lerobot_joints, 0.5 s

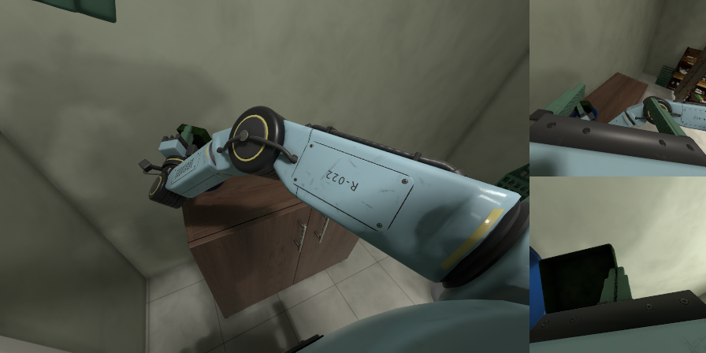R joints 90 -15 -142 53 -161 90 28, 673 -37 1011, 89 -39 24, -13 29 95, 2. L joints 79 29 -29 121 78 -78 -165, 407 35 1306, 48 -82 -31, -88 -46 -14, 110. Torso joints 259. Camera 98 -33 1298, 69 -30 -66, -40 -92 0
{"right_j1.pos": 90.1, "right_j2.pos": -14.5, "right_j3.pos": -141.5, "right_j4.pos": 53.4, "right_j5.pos": -161.3, "right_j6.pos": 89.7, "right_j7.pos": 27.8, "right_grip.pos": 2, "left_j1.pos": 79.3, "left_j2.pos": 28.9, "left_j3.pos": -29.0, "left_j4.pos": 120.5, "left_j5.pos": 78.3, "left_j6.pos": -77.7, "left_j7.pos": -164.7, "left_grip.pos": 100, "t1.pos": 258.7}

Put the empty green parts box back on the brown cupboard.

{"right_j1.pos": 99.0, "right_j2.pos": -1.4, "right_j3.pos": -130.0, "right_j4.pos": 66.2, "right_j5.pos": -150.4, "right_j6.pos": 82.4, "right_j7.pos": 28.3, "right_grip.pos": 0, "left_j1.pos": 79.3, "left_j2.pos": 28.9, "left_j3.pos": -29.0, "left_j4.pos": 120.6, "left_j5.pos": 78.3, "left_j6.pos": -77.8, "left_j7.pos": -164.7, "left_grip.pos": 100, "t1.pos": 258.7}
